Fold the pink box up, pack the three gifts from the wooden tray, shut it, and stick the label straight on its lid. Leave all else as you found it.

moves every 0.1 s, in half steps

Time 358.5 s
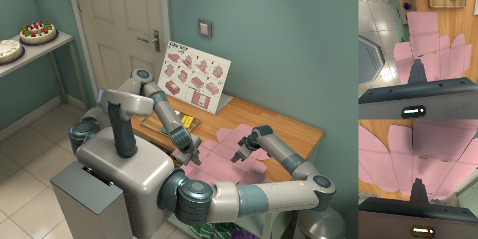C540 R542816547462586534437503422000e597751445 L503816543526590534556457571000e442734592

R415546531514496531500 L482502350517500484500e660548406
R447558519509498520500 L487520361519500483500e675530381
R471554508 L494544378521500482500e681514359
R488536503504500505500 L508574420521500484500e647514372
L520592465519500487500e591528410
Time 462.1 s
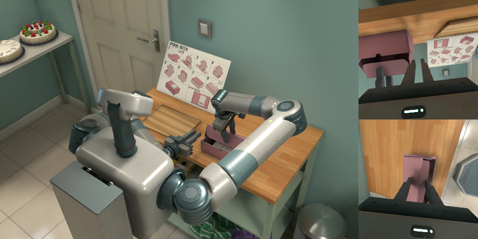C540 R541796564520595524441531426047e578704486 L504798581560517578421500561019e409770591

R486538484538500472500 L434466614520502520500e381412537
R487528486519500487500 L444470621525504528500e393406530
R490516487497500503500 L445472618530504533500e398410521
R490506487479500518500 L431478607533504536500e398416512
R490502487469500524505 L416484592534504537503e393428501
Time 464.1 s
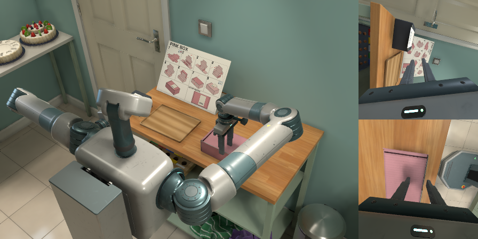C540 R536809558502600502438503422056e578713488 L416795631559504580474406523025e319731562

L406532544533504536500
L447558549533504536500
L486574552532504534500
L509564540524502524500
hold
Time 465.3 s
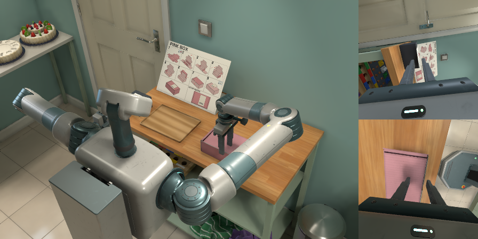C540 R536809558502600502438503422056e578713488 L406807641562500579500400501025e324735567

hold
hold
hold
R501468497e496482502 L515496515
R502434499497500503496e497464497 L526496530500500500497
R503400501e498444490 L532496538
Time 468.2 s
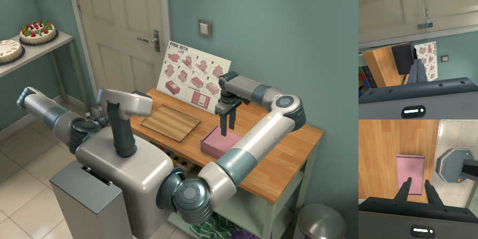C540 R538783560500600500429500430046e577698485 L414802649561501579501400501000e326735569

R513496514500554500500 L570428436
R515496513502554499500e488492512 L597456422
R514496516502552499500 L614480412
R514496516502552499497 L622492409
R513496514500552500500 L624496408
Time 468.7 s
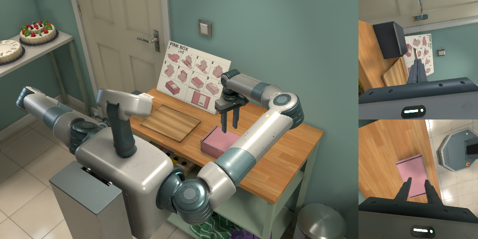C540 R540782563500600500409500459043e575697487 L431793636561501579500400500000e328735571

R514496511500552500500 L625496406
R515494513500554500500 L626496405
R515494513500554500497e488494512 L625498406500502500500
R513494514500554500500e486492513 L625496406
R513496514500552500500 L625498406
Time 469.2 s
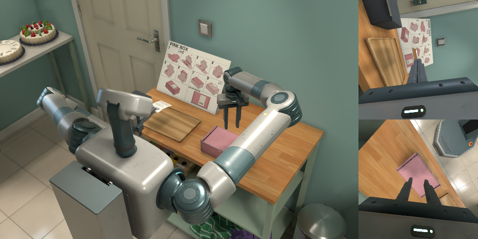C540 R543782566500600499400500493040e573696488 L455793618561501579500400500000e345746582

R513496514502552499500 L625498406e639570552
R513496514502552499497 L625498406e649572546
R513496514502554499500 L627496407e657572538
R513496514500554500500 L625496406e660574526
R513496514500552500500 L625496406e663574513
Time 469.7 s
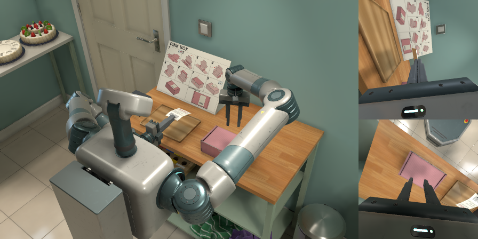C540 R545781569500600500403500525037e571695490 L476793603561501579500400500000e373760591

R513494514500552500497 L625496406e665570504
R512494512500552500500 L625498406e667568492
R512496512502550499500 L626498405e657578475
R510496507502538499500 L626498405e637596453
L625496406e615616430
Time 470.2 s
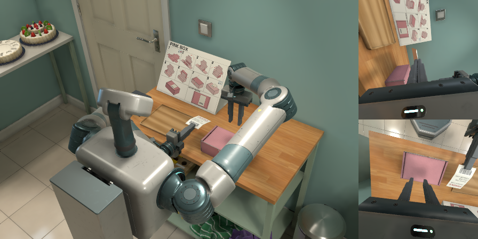C540 R548781572500600500419501559034e569694492 L503793584561500579500400500000e403774589

R502496499 L623496407e607618416
L623496407e603612407
R499498498 L623498407
L618500411e608574409
L600512423e585564415
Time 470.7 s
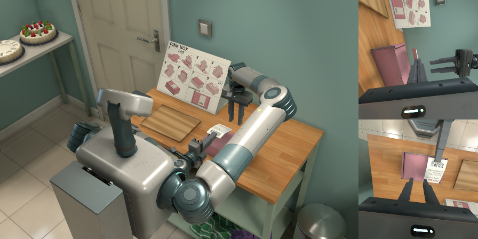C540 R548781573500600500421500562034e569694492 L527793566561501579500400501000e425795572

L575524441e556552429
L545526463
hold
L508506492
hold
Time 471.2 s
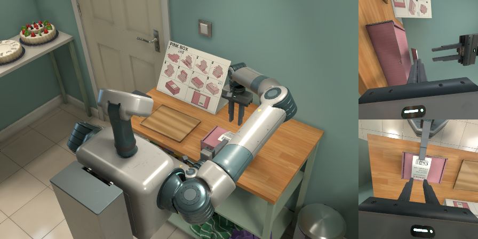C540 R548781573500600500421500562034e569694492 L537797559561500579500400500000e433801562

hold
hold
hold
hold
R497498499 L498498501
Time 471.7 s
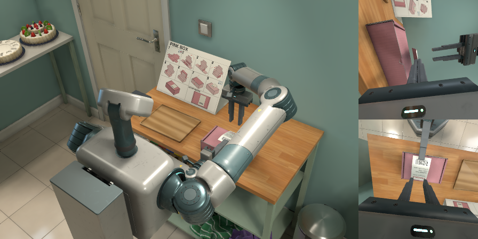C540 R548781573500600500421500562034e569694492 L537797559561501579500400500000e433801562

hold
hold
R502538505 L500508500
R507580512 L503520501
R510618513e498578529 L503528503
R510630513e495580528 L505532507500498500500
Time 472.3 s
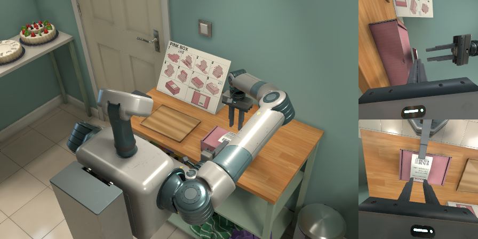C540 R549792575500600500421500562034e569700494 L537800560561501579500400500000e432802562

R508612508 L503522503
R503586501
R499560498
R499542498
R499528498
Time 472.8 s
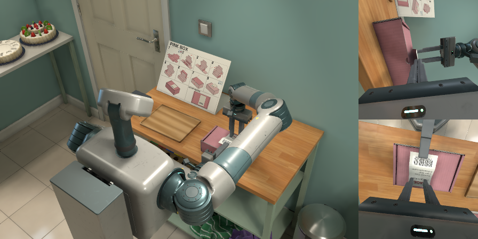C540 R550808575500600500421500562034e569710497 L538802560561501579500400500000e432803561

L500498500500500500512
R499508498500500500500
hold
hold
L497498497
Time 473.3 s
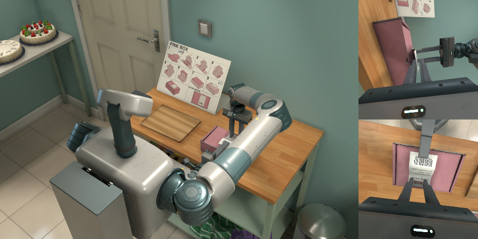C540 R550808575500600500421500562034e569711497 L538802560561501579500400500012e432803561

L486498482
L474498466
L463498451e483528472
L454498450e469538465
L434492485495500504500
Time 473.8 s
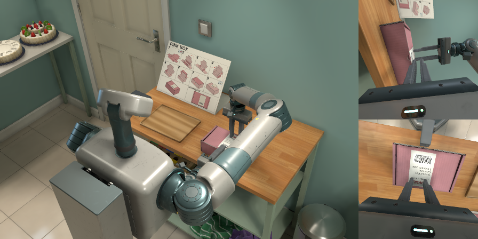C540 R550808575500600500421500562034e569711497 L532802553561501579500400501012e430806557

R499504498 L416484528490500507503
R499490498 L400478566487500510500
R495474493 L397476585485500511505e392460572
R476472469 L400474594483500512500e390446579
R456478445 L407470602483498512509e393432580
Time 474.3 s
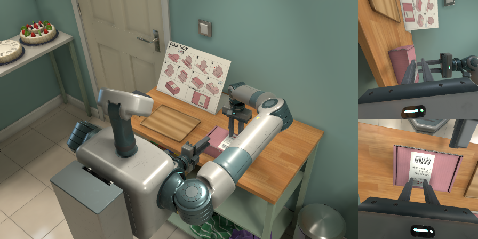C540 R549805574500600500421500562034e569709497 L514799566561513578507401510028e412804566

R458498444 L417470609484498514500e394424577
R471514460 L428468615484498514511e398414576
R487524481 L438470621484500514500e400408570
R495528493 L444472625483500512510e402400565
L446472626481500513500
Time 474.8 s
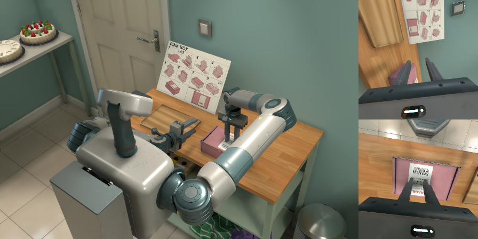C540 R544808568500600500421500562033e571708494 L501794589559526576516404521050e392788580

L448472619483500512500
R500490496 L462478587
R497476493 L479486551493500505500
R477472468e504474489
R461478445e509464481
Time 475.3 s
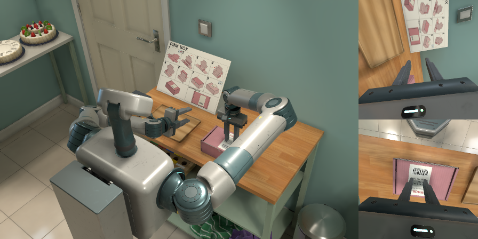C540 R543806566500600500421500562034e572706493 L496791603557534574520406527050e379774586

R460498443
R473514459
R487524481
R495528493
R498520496
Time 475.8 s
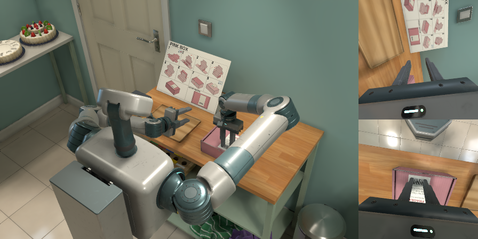C540 R538808560500600500421501562034e573704492 L496790603557534574520406527050e379774586

hold
L498498496
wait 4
L503498497
hold
hold
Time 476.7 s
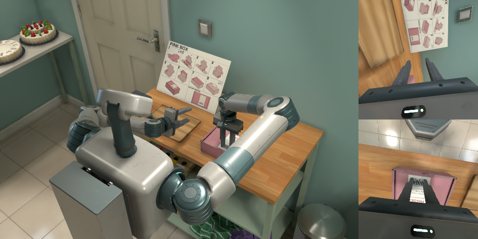C540 R538809560500600500421500562034e573704492 L495790603557534574520406527050e379774586

L504498498
hold
hold
hold
R500468496
R504430494498500501506
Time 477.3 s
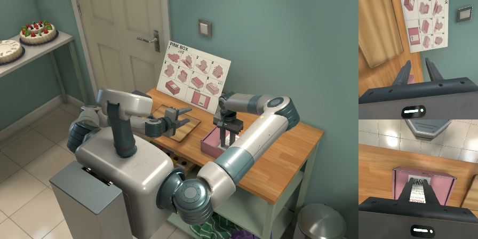C540 R538808560500600500421500562036e573704492 L496791603557534574520406527050e380774586

R515396485e510440467
R532382468500500500510e521432449
R551396447e534438433
R569412433500500500510e546450416
R582426422e551462408
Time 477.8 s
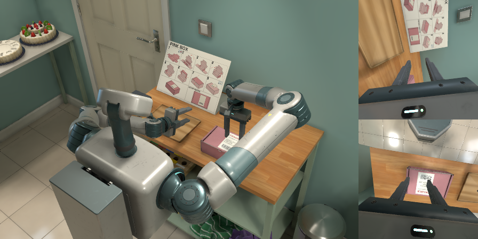C540 R546788553500600500421500562060e578692481 L496790603557534574520406527050e380774586

R586434418498500501510e550466401
R586434418
R583438420
R559454441500500500500
R534472463
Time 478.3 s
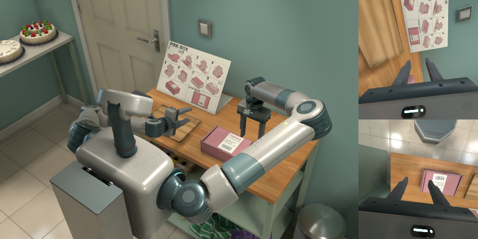C540 R561777539500600500421500562070e587686462 L496790603557534574520406527050e380774586

hold
hold
hold
hold
hold
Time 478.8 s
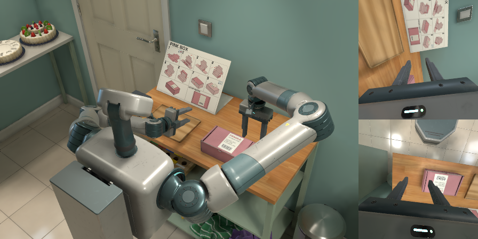C540 R562776538500600500421500562070e588686460 L496790603557534574521406527050e380774586

hold
hold
hold
hold
hold
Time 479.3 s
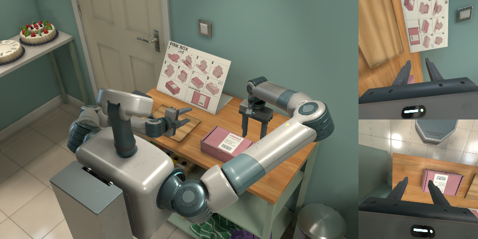C540 R562776538500600500421500562070e588686460 L496790603557534574521406527050e380774586

done
